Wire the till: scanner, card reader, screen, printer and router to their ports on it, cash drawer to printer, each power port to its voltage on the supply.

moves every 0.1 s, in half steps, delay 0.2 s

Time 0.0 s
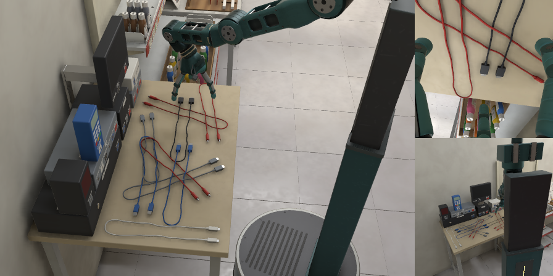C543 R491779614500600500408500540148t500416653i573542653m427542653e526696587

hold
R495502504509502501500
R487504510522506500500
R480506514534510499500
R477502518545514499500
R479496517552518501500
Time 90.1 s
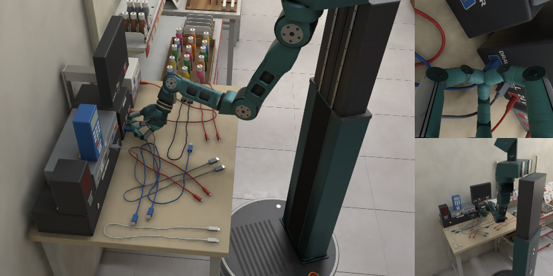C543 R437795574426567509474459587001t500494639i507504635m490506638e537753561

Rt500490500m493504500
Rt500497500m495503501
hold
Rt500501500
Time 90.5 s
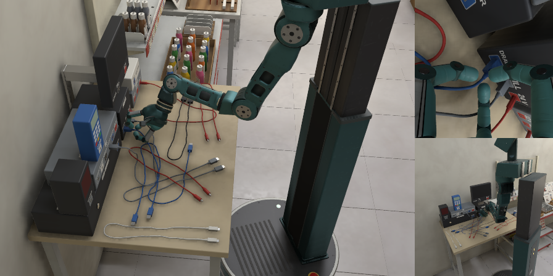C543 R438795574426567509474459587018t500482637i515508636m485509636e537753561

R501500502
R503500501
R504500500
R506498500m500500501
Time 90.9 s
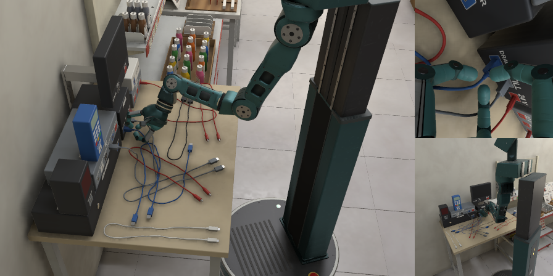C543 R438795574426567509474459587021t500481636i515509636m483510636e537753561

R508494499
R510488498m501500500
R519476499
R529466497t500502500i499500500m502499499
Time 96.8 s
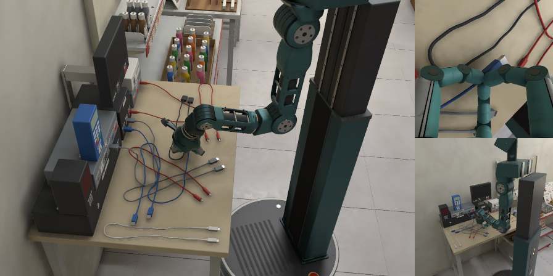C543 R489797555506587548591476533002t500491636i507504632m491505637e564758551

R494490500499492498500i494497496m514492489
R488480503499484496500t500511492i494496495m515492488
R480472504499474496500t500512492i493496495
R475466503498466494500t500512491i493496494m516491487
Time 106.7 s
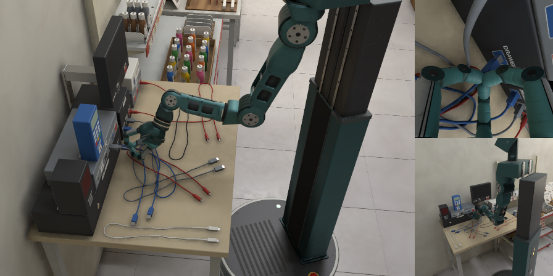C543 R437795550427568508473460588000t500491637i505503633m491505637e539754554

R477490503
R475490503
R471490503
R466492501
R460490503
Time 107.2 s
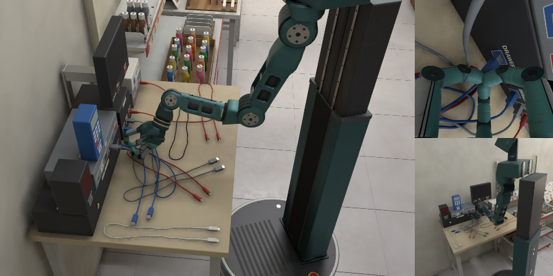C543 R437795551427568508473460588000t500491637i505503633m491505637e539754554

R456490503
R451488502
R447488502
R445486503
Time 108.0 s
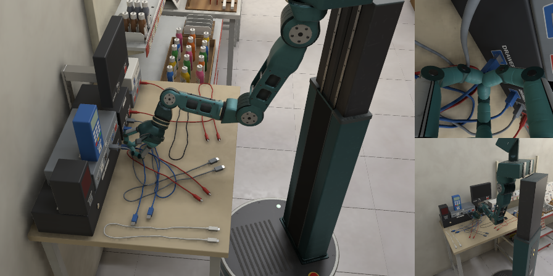C543 R437794551428569508472461587000t500491637i505503633m491505637e537753554

hold
hold
hold
hold
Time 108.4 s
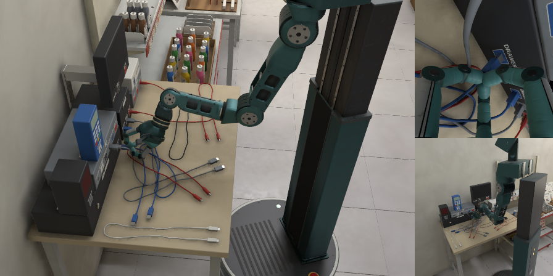C543 R437796551429570507471462588000t500491637i505503633m492505637e538753554

hold
hold
R485498500
hold
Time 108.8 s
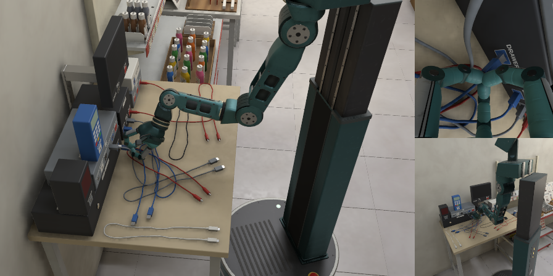C543 R438796551429570507471462588000t500491637i505503633m492505637e538753554

hold
hold
R489496500
R494494500
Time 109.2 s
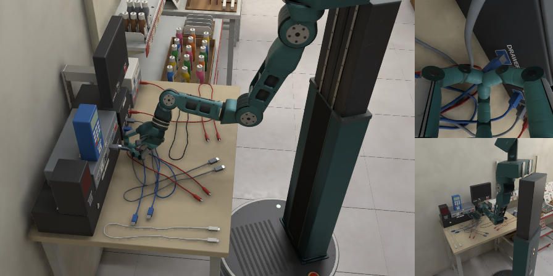C543 R438796551429570507471462588000t500491637i505503633m492505637e538753554

R496494500
R500494500
R504494500
R506494500
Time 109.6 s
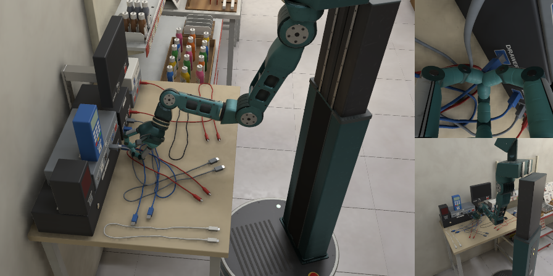C543 R438796551429570507471461588000t500491637i505503634m492505637e539754554

Rt500518486i487492486m523487479
Rt500516488i489494489m520488482
hold
Rt500515489i491495490m519489484
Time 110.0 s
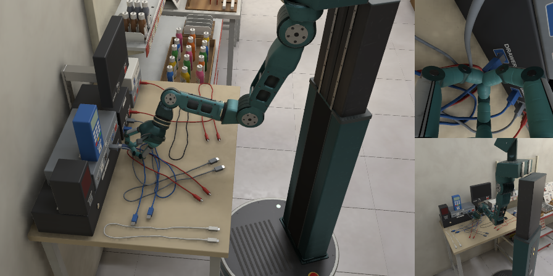C543 R438795551429570508471461588000t500492637i505503634m492505638e540754554

Rt500512492i494497494m515491488
R506500500
R511500500502500499500
R510498498503504492500
R506496498507506484500
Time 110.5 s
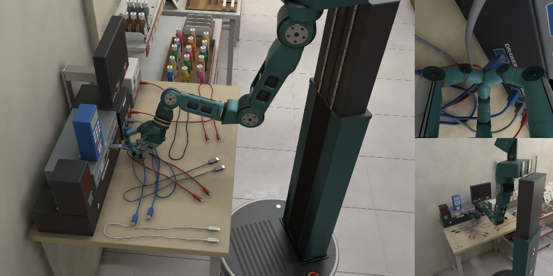C543 R439795551429570508471461588000t500492638i506503634m492505638e540754554

R503496497507508480500
R503498497507506480500
R503500497504504488500
hold
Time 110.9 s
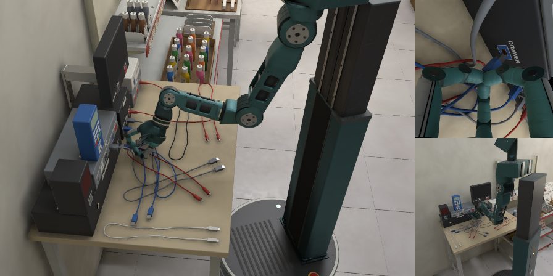C543 R441794550436575513471460587000t500492638i506503634m492505638e538753553

hold
hold
R494500502498502501500
R489502504497502503500
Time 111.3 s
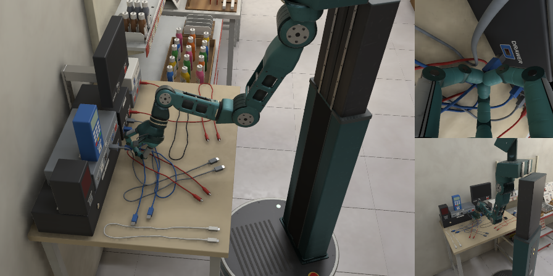C543 R441794550440579515470461587000t500492638i506503634m492505638e535753553

R488500503
R492500501
R494498500
R494498500
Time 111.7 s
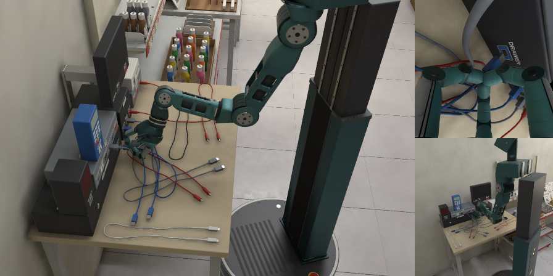C543 R439795551439578515472461588000t500492638i506503634m492505638e535752553

R492498501
R494500500
R496500500
hold
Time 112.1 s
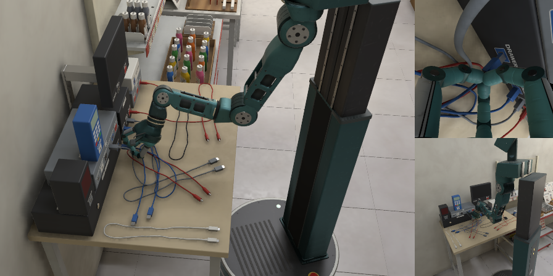C543 R438794551439578515472461588000t500492638i506503634m492505638e533752553

hold
hold
R498500501501498508500
R498498501503494518500t500514490i491495492m517490485
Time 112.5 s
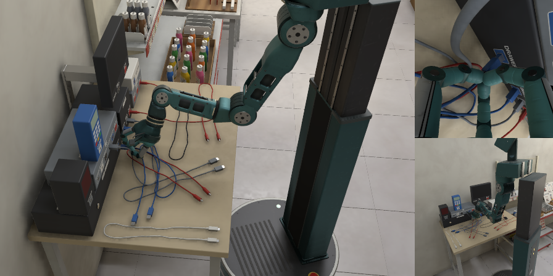C543 R438794551439578515472461588000t500492638i506503634m492505638e533752553

R498498501503492523500t500516488i489494489m520489482
R497496499503494523500t500513491i493496493m516491487
R494498500501496514500i494496494m515491488
R489500500t500514490i491495492m517490485
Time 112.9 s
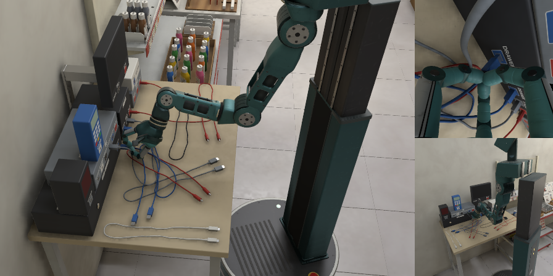C543 R437794551431571514473457586000t500492638i506503634m492505638e537753553

R484500502t500516488i489494489m520489482
R481498501t500518486i487493487m522487479
R479496502t500519484i485491484m524486476
R475494503t500521482i483490482m525485473
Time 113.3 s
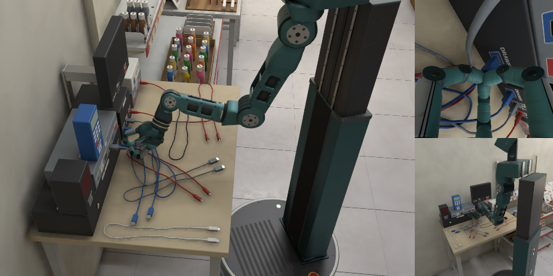C543 R437794551427567513474455585000t500492638i506503634m492505638e539754553

R471494503t500522481i483490481m526485472
R469492504
R471492503
R473492502
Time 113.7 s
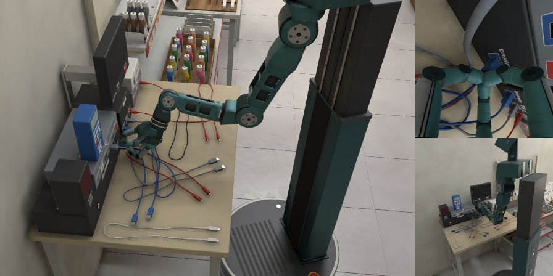C543 R436794551428568513473455585000t500492638i505503634m492505638e537753553

hold
R475494503
R484496502
R492496501
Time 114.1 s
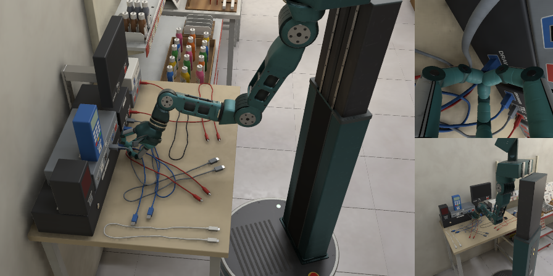C543 R435794551428568513473456585000t500492638i505503634m492505638e536753553

R498498501
R503500501
hold
R500500500
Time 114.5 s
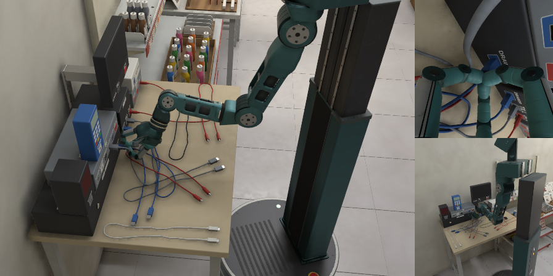C543 R435794551427567513474455585000t500492638i505503634m492505638e538753553

Rt500519485i486492485m523487478
Rt500515488i490494489m519489483
Rt500512492i494497494m515491488
Rt500512491
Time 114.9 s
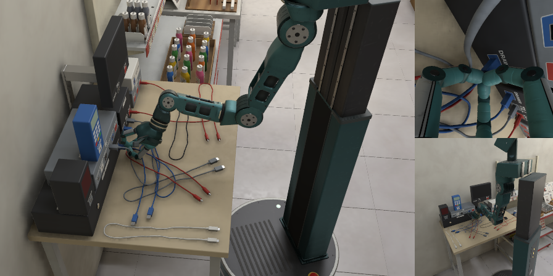C543 R435794551427567513474455585000t500492638i505503635m492505638e538754553

hold
R500500500t500507494i497499496m510494491
Rt500497497i504503500m500500496
Rt500491499i509505502m493504498
R502500499t500490499i509505502m492505498
Rt500492500
Rt500497500m497502501
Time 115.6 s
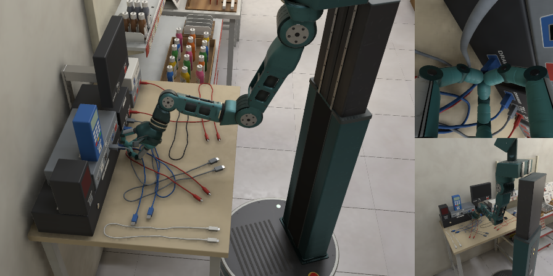C543 R435794551427567513474455585005t500488636i509505635m491505636e538753553

hold
hold
hold
R503500501
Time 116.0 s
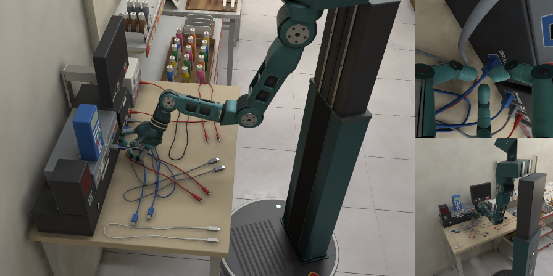C543 R435794551427567513474455585020t500481636i515509636m484509637e538754553

R504498500
R506496500
R506494500
R510490498
R518478497
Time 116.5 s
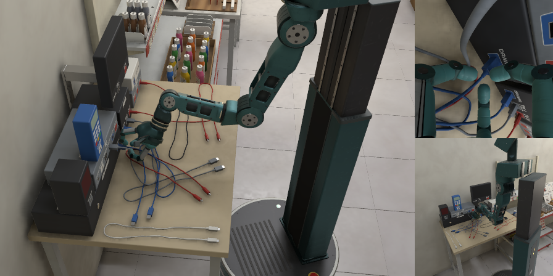C543 R436794551427567513474455585020t500481637i516509636m484509637e539754553

R530468494
R543468494
R545474495
R531486496
